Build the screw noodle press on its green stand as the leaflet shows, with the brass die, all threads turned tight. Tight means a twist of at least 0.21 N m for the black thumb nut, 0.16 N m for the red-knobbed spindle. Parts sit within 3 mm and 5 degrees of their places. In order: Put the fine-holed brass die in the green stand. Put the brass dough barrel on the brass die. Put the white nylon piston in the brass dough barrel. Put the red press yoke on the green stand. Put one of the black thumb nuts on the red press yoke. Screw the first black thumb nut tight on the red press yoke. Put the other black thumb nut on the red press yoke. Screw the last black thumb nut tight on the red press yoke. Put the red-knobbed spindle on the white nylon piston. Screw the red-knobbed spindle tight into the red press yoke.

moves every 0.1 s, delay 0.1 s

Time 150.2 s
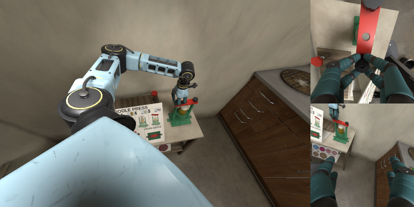C555 R630576234489558581589470534112t519434631i519566631m481566631r481434631e584583147 L534627344500600500510500400005t519510630i519489630m481489630r481511631e459558346 E549554

L498499500500571500500r500499500
L498500500500571500500i500501500m500501500r500498500
L498500500500570500500i500502500
L498500500500570500500
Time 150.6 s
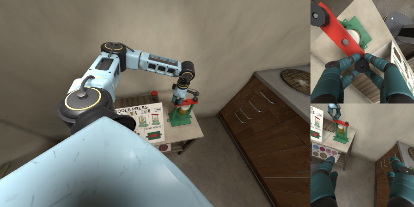C555 R630575234489558581589469534112t519434631i519566631m481566631r481434631e585583148 L534627344500600500435500424006t519511631i519488631m481488631r481511631e459557347 E549554

L498500500500567500500
L499500500500549500500i500501500m500501500
hold
Lr500500499
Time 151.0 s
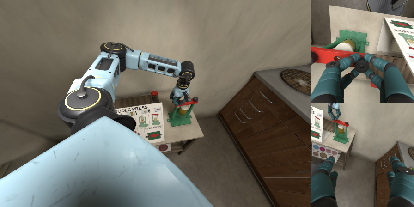C555 R630575234489558581589469534112t519434631i519566631m481566631r481434631e585583148 L534627344500600500402500481006t519511631i519489631m481488631r481511631e459557347 E549554

L498499499500503500500
Lm500500499
Li500500499
Lr500500501
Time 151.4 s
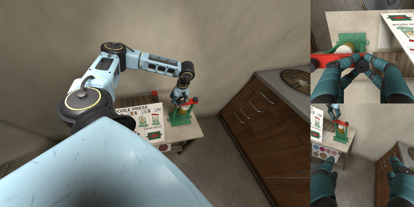C555 R630575234489558581589470534112t519434631i519566631m481566631r481434631e585583147 L534626344500600500401500486006t519511631i519488631m481488631r481511630e459557346 E549554

Lm500501500r500499500
Lt500499499i500503499m500503499r500497499
Li500504499m500504499
Lr500497499
Lt500498500i500505499m500505499r500497499
Li500504499
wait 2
Lt500499499m500503498
Lt500502500i500500499m500500499r500501500
Lt500509501i500493500m500494500r500508501
Lt500512501i500489501m500490501r500512501
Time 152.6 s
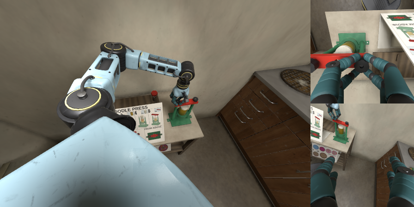C555 R630575234489558581589469534112t519434631i519566631m481566631r481434631e585583147 L534626344500600500401500486007t519511630i519488631m481488631r481511630e458557346 E549554

Lt500510501i500489501m500489501r500512501
Lm500491500r500507500
Lt500502500m500496500
Li500499500m500499500
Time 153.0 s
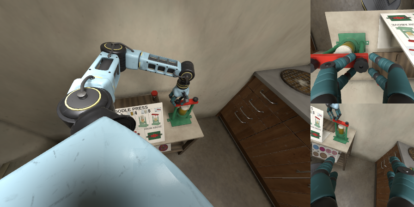C555 R630575234489558581589469534112t519434631i519566631m481566631r481434631e585583148 L534626344500600500401500486029t519522632i519477631m481477631r481522631e459557347 E549554

hold
hold
L499499499500478500500
L499499500500455500500e501499500
L499500500500437500500
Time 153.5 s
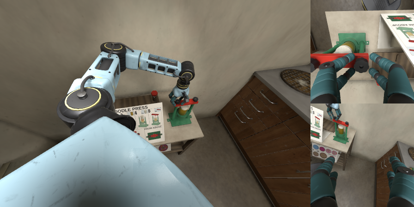C555 R630575234489558581589469534112t519434631i519566631m481566631r481434631e585582148 L534626344500600500403500475030t519523631i519477631m481476631r481523631e459557347 E549554

L499500500500431500500
L499500499500430500500
L499500499500429499500
L498499499500429499500e500500500
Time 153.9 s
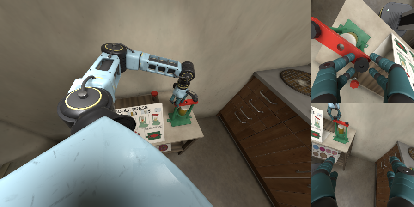C555 R630576234489558581589469534112t519434631i519566631m481566631r481434631e585583148 L534627344499600500447500415030t519523631i519477631m481476631r481523631e459558346 E549554

L498499500500429500500
L498499500500429500500
L499500500500429500500
L499500499500428500500
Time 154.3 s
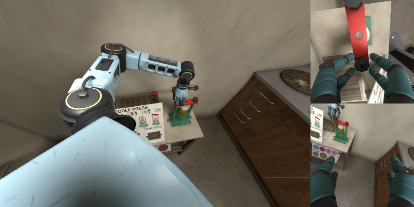C555 R630576234489558581589469534112t519434631i519566631m481566631r481434631e585583148 L534627344500600500525500403030t519523631i519477631m481476631r481523631e459558346 E549554

L499500499500428500500
L499499499500429500500
L499500500500429500500e501500500
L499499500501429500500
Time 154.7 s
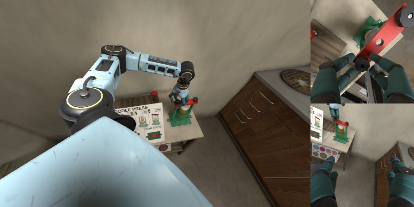C555 R630576234489558581589469534112t519434631i519566631m481566631r481434631e585583148 L534627343500600499587500451030t519523631i519477631m481476631r481523631e458559346 E549554

L499499500501429500500
L499500499500429500500
L499500500500429500500
L499500500500428500500
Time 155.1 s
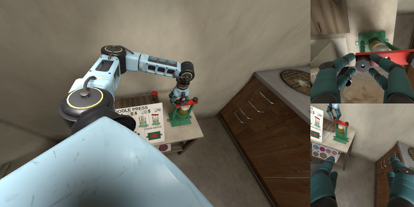C555 R630576234489558581589469534112t519434631i519566631m481566631r481434631e585583148 L534627344500600500596500529030t519523631i519477631m481476631r481523631e458560346 E549554

L498500500500428500500
L499499499500429500500
L498500499500429500500e501500500
L499500499500429500500
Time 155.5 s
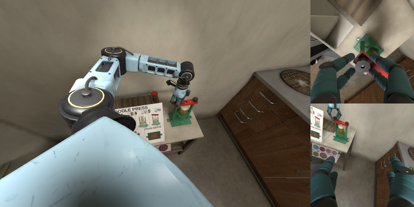C555 R630576234489558581589469534112t519434631i519566631m481566631r481434631e585583148 L534627344500600500545500589030t519523631i519477631m481476631r481523631e458561346 E549554

L499499500500429500500
L499499500500429500500
L499499500500429500500
L499500500500428500500
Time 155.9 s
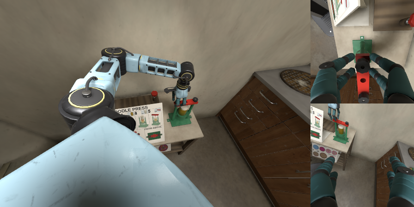C555 R630576234489558581589469534112t519434631i519566631m481566631r481434631e585583148 L534627344500600500467500594030t519523631i519477631m481476631r481523631e458562346 E549554

L499500499500432500500
L499500499500451500500
L499500499500473500500
hold
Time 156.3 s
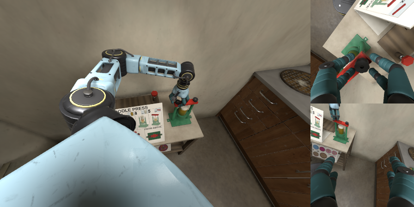C555 R630576234489558581589469534112t519434631i519566631m481566631r481434631e585583148 L534627344499600500415499552030t519523631i519477631m481476631r481523631e458563346 E549554

hold
L499499500
hold
hold
hold
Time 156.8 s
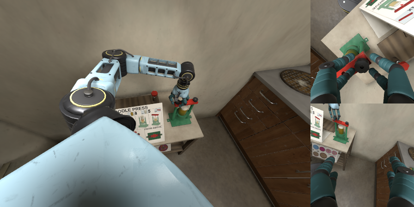C555 R630576234489558581589469534112t519434631i519566631m481566631r481434631e585583148 L534627344499600500412499548030t519523631i519477631m481476631r481523631e458563346 E549554

hold
L499500500
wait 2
Lt500494500i500511500m500511500r500489500
L499499500500501499500
Lt500494500i500506500m500506500r500495500
L499499500500502500500t500494500i500504500m500505500r500496500
Lt500497498i500505498m500505498r500495498
